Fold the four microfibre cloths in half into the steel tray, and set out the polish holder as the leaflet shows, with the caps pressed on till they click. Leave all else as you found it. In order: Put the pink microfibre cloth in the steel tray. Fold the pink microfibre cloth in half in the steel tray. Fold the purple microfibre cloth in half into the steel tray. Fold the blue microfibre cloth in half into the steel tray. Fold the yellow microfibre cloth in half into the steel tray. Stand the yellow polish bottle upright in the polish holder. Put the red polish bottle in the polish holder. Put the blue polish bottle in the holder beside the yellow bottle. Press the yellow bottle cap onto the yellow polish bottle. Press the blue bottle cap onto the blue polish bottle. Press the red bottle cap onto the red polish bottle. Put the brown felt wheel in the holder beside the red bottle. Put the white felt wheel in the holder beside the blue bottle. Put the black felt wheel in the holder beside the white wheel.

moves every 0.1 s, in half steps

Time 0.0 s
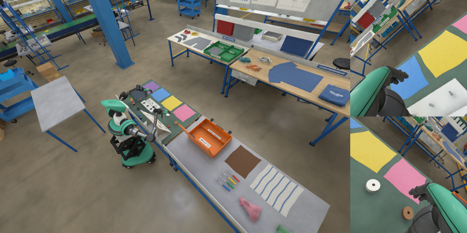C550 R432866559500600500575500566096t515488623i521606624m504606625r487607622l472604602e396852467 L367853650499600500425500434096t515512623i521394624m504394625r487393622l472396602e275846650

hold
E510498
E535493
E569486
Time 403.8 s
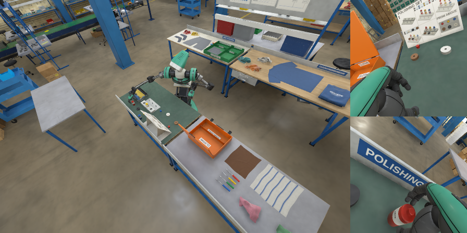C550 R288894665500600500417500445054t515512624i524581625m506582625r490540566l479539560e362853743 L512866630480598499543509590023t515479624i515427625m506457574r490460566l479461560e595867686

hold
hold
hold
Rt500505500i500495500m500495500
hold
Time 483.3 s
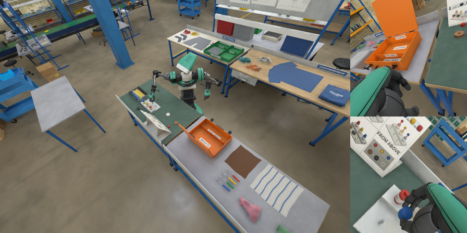C550 R377875643500600500437500422019t515530624i524564626m506563625r490542556l478542551e390832748 L566866624482598493513509599023t515479624i515427625m506457574r490460566l479461560e628867703

R468492525500506500500
R468494525500506500500
R468494525500508500500
R468494525500508500500
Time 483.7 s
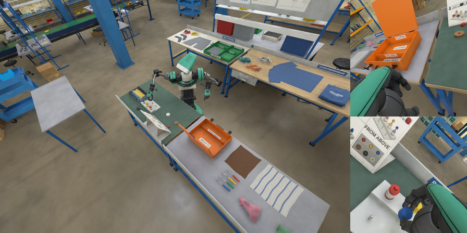C550 R370874649500600500433500425019t515530624i524564626m506563625r490542556l478542551e392832752 L566866624482598493513509599023t515479624i515427625m506457574r490460566l479461560e628867703

R467494524500508500500
R467496524500508500500
R468496522500508500500e507506510
R469498521500508500500t504519494i497487496m500492497r500501499
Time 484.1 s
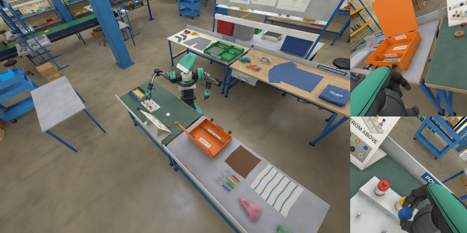C550 R363873654501600500429500430019t515530624i524564626m506563625r490542556l478542551e394832755 L566866624482598493513509599023t515479624i515427625m506457574r490460566l479461560e628867703

R468498519500506500500
R468498519500506500500
R468498519500508500500
R467500518501508501500t502520493
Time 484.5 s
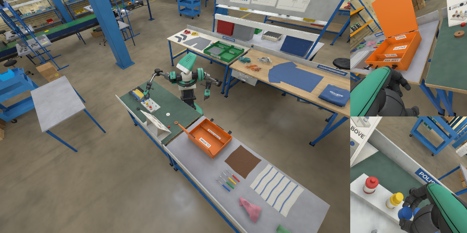C550 R356872658501600500425500433019t516530624i524564626m506563625r490543556l478542551e396832757 L566866624482598493513509599023t515479624i515427625m506457574r490460566l479461560e628867703

R464502515501508501500
R461502512500508500500t502522493i498486495m500491496
R458502513500508500500
R458502510500506500500t502522492i498485495e494508495
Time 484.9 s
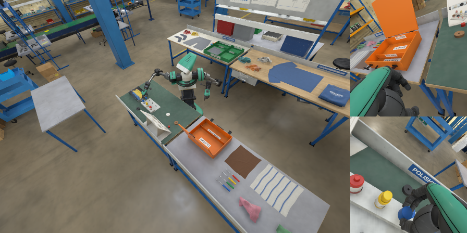C550 R348873661501600500422501438019t515530624i524564626m506563625r490543556l478542551e395832756 L566866624482598493513509599023t515479624i515427625m506457574r490460566l479461560e628867703

R459504508499506501500t502523492
R461504507499508501500t503524492m500490496
R462506505500508500500
R468506502500508500500
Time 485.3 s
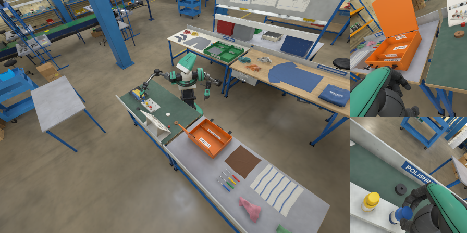C550 R339874662501600499419500442018t515530624i524563625m506563625r490543556l478542551e394832754 L566866624482598493513509599023t515479624i515427625m506457574r490460566l479461560e628867703

R472510501501508501500
R479518499501506501500
R483526498500506500500
R489524497
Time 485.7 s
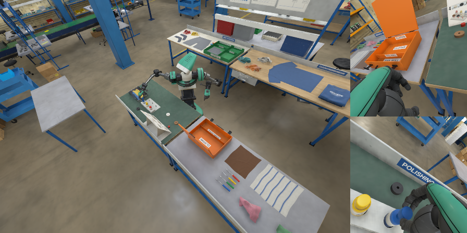C550 R334878662501600500416501446018t515530624i524563625m506563625r490543556l478542551e392832752 L566866624482598493513509599023t515479624i515427625m506457574r490460566l479461560e628867703

R493516499499504501500
R497508500
R500502500
hold
hold
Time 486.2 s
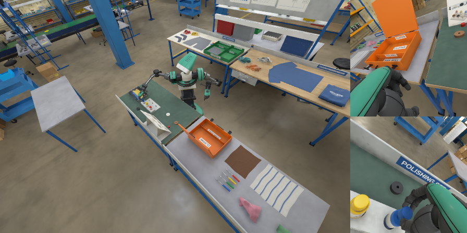C550 R333880662500600499415500448018t515530624i524563625m506563625r490543556l478542551e392832752 L566866624482598493513509599023t515479624i515427625m506457574r490460566l479461560e628867703

R500500500
R499502501497500497500
R497504503497500494500
R496506504497500494500
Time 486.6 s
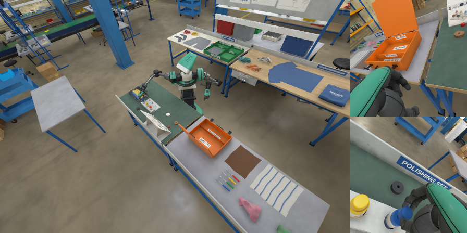C550 R333881662502600498415501448018t515530624i524563625m506563625r490543556l478542551e392833752 L566866624482598493513509599023t515479624i515427625m506457574r490460566l479461560e628867703

R497506503496500496500
R499506501
R499504501
R500504500
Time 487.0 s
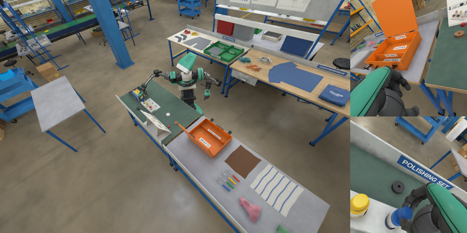C550 R333882662504600496415501448018t515530624i524563625m506563625r490543556l478542551e392833752 L566866624482598493513509599023t515479624i515427625m506457574r490460566l479461560e628867703

R501504501
R501506501
hold
R500504500
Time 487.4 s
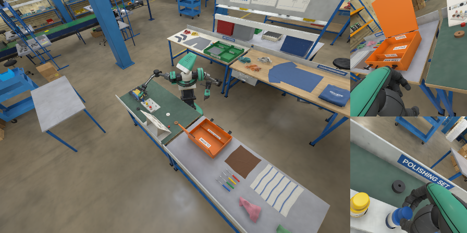C550 R333883662504600496415501448018t515530624i524563625m506563625r490543556l478542551e392833752 L566866624482598493513509599023t515479624i515427625m506457574r490460566l479461560e628867703

R500504500
R500506500i497485494
hold
R500504500
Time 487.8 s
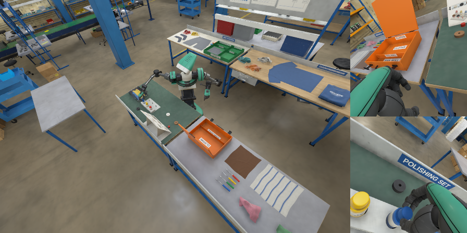C550 R333884662504600496415501448018t515530624i524563625m506563625r490543556l478542551e392834752 L566866624482598493513509599023t515479624i515427625m506457574r490460566l479461560e628867703

R500504500e500508500
R500506500
R500506500
R500504500
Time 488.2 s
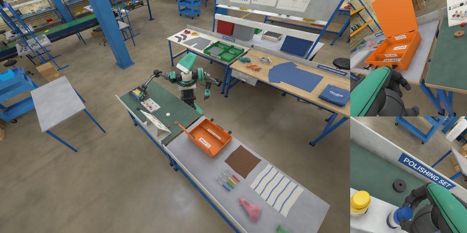C550 R333886662504600496415501448018t515530624i524563625m506563624r490543556l478542551e392835752 L566866624482598493513509599023t515479624i515427625m506457574r490460566l479461560e628867703

R500504500
R500506500t504527490i497484495m500490496
R500500500t504528489i497484494
hold
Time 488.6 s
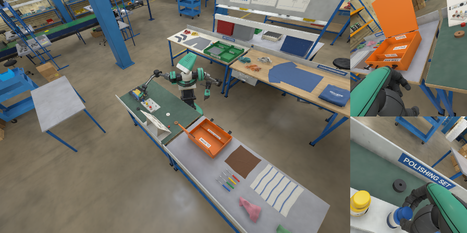C550 R333886662504600496415501448018t515530624i524563625m506563625r490543556l478542551e392835752 L566866624481598493513509599023t515479624i515427625m506457574r490460566l479461560e628867703

Ri497483494m500489496
hold
hold
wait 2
R499502499
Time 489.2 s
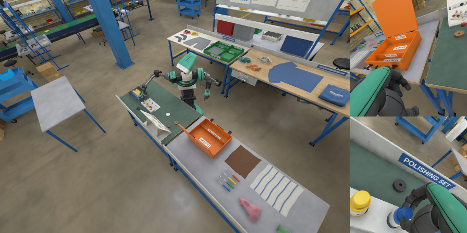C550 R333885662504600496415501448018t515530624i524564625m506563625r490543556l478542551e392834752 L566866624482598493513509599023t515479624i515427625m506457574r490460566l479461560e628867703

R499504499
R500506500
hold
R499508501
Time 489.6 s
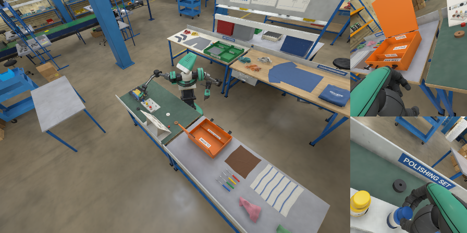C550 R333886662504600496415501448018t515530624i524563625m506563625r490543556l478542551e392834752 L566866624481598493513509599023t515479624i515427625m506457574r490460566l479461560e628867703

R497510500
hold
R500512500
R500514500
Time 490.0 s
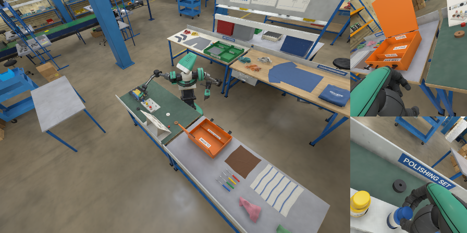C550 R333886662503600496415501448018t515530624i524563625m506563625r490543556l478542551e392835752 L566866624481598493513509599023t515479624i515427625m506457574r490460566l479461560e628867703

hold
R499516501
hold
R499518501
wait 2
R497518500t505534485i496480492m500486494
R497520500t505535484i496479491m500485493
Rt505536484
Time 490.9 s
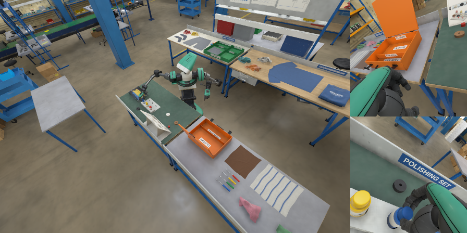C550 R333886662503600495415500448018t515530624i523563625m506562624r490543556l478542551e392835752 L566866624481598493513509599023t515479624i515427625m506457574r490460566l479461560e628867703

R499522501i498479492
hold
R499524501t505537483i498482493m499485493
hold
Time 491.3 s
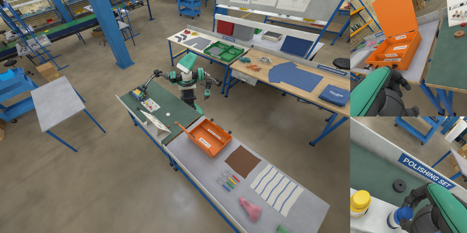C550 R333886662503600495415500448017t515530624i526562625m507563624r490543556l478542551e392835752 L566866624481598493513509599023t515479624i515427625m506457574r490460566l479461560e628867703

R499526499
hold
R497526500
R497528500
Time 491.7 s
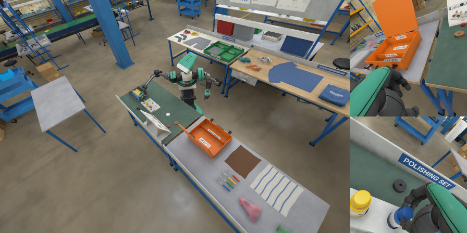C550 R333886662503600495415500448017t514530624i526562625m506563624r490543556l478542551e392835752 L566866624481598493513509599023t515479624i515427625m506457574r490460566l479461560e628867703

hold
hold
R497520500
R497514500
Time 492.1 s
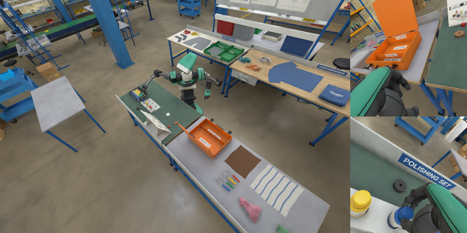C550 R333886662503600495415500448017t514530624i526562625m506563624r490543556l478542551e392834752 L566866624481598493513509599023t515479624i515427625m506457574r490460566l479461560e628867703

R497508500
R499504501t504528489i496487496m500488495
Rt501510498i499495499m500496499
Rt500499500i500500499m500500499
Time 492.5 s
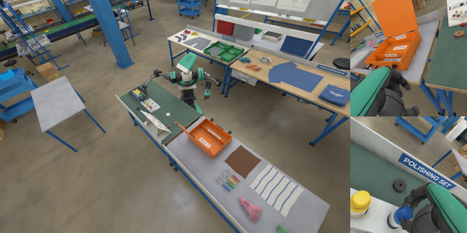C550 R333886662503600496415501448018t513530624i525563625m506564624r490543556l478542551e392834752 L566866624481598493513509599023t515479624i515427625m506457574r490460566l479461560e628867703

Rt500499500i500500499m500501500
Rt501499500i500502500m500502500
Rt501499499i500502500m500503500
Rt501494499i500506500m500506500r500499501l500499501
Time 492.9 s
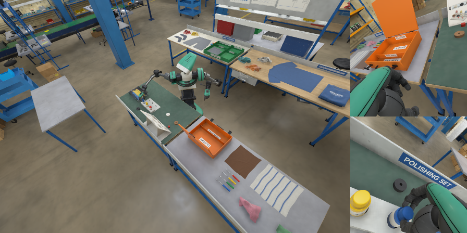C550 R333887662504600496415501448023t514527624i526565625m506566624r490543556l478542551e392834752 L566866624482598493513509599023t515479624i515427625m506457574r490460566l479461560e628867703

Rt501490500i500510500m500510501r500499502l501498505
Rt501492501i498508501m500507501r500499505l500499503
Rt501497501m500503501r500499504l501498505
Rr500499506l500500503
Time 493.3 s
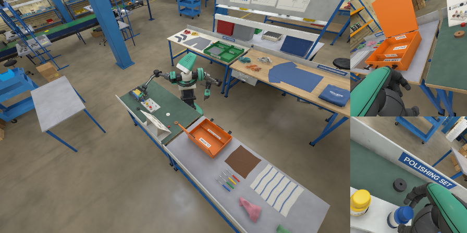C550 R333887663504600496415501448041t515518624i524574626m506574625r490541560l478540555e392834752 L566866624482598493513509599023t515479624i515427625m506457574r490460566l479461560e628867703

Rr500499505l500500503
Rr500499505l500500502
Rr500500502
Rr500500501
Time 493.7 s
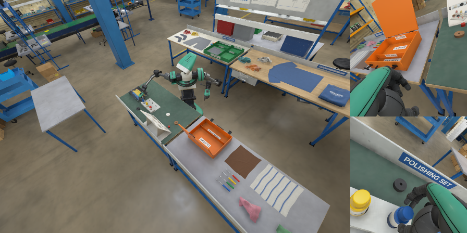C550 R333887662504600496415501448040t515519625i524574626m506574625r490540566l478540558e392834752 L566866624482598493513509599023t515479624i515427625m506457574r490460566l479461560e628867703

R500498500l501500501
R500496500
R500492500l501499501
R500484500501500501500
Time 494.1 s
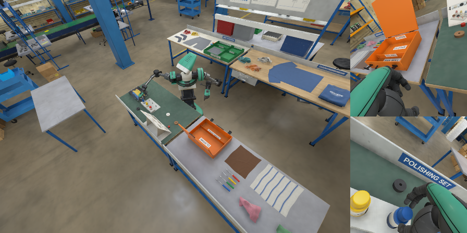C550 R333885662504600496415501448040t515519625i524574626m506574625r490540566l479539559e392834752 L566866624482598493513509599023t515479624i515427625m506457574r490460566l479461560e628867703

R500478500503500503500
R501474499503500503500
R501474499503500503500
R500474500503498503500
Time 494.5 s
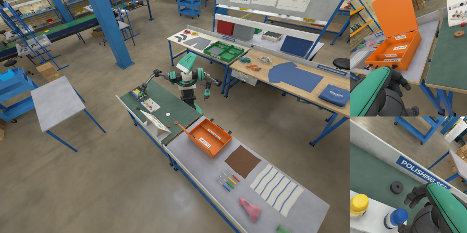C550 R333880662501600499415501448040t515519625i524574626m506574625r490540566l479539559e392833752 L566866624482598493513509599023t515479624i515427625m506457574r490460566l479461560e628867703

R500476500503498503500
R500482500503500503500
R501488499
hold
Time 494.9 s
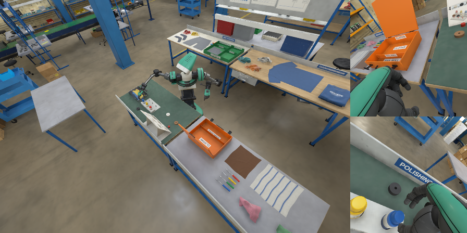C550 R333877662500600500415500447040t515519625i524574626m506574625r490540566l479539559e392831752 L566866624482598493513509599023t515479624i515427625m506457574r490460566l479461560e628867703

hold
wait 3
Rt515506500i501510500m500505501r500500501
Rt541527492i502535495m500526503r500500517l500499504
Rt551548477i502555483m500549497r496527548l496507529
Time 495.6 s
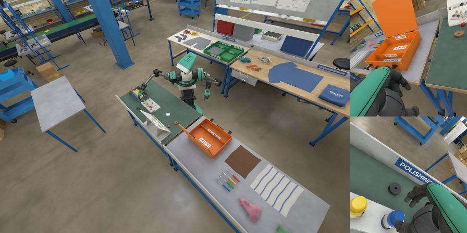C550 R333877662500600500415500447043t533527624i525587626m506582627r490539570l479538560e392831752 L566866624482598493513509599023t515479624i515427625m506457574r490460566l479461560e628867703

Rt536562461i501552476m498563482r492578546l487540544
Rt504560456i500530481m498548479r493598515l478575525
Rt488540470i500512490m498529481r496576484l481573498
Rt488518487i500506494m500507494r500525487l493538488
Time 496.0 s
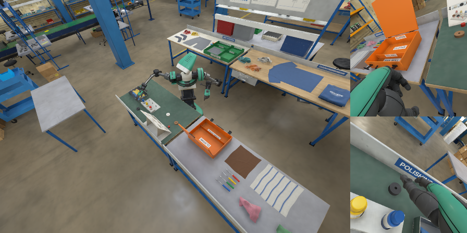C550 R333877662500600500415500447030t565598577i526638603m504648608r482634608l459606599e392831752 L566866624482598493513509599023t515479624i515427625m506457574r490460566l479461560e628867703

Rt493502501i497494506m500496503r501504497l499511492
Rt496487510i491464523m499456519r502475514l502496503
Rt489473513i491430527m500411502r504432511l508464513
Rt479460508i495420514m502407465r506409476l516430495
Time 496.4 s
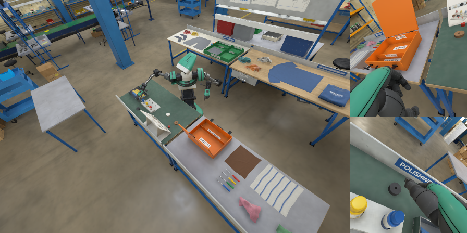C550 R333877662500600500415500447000t554590586i518605624m504601625r485608619l460605599e392831752 L566866624482598493513509599023t515479624i515427625m506457574r490460566l479461560e628867703

Rt469455498i499447502m502443454r505432450l517432466
Rt477468494m502483469r503472456l506462457
Rt485483495i500496499
Rt493495496i500497499m500499494r501499493l504500494
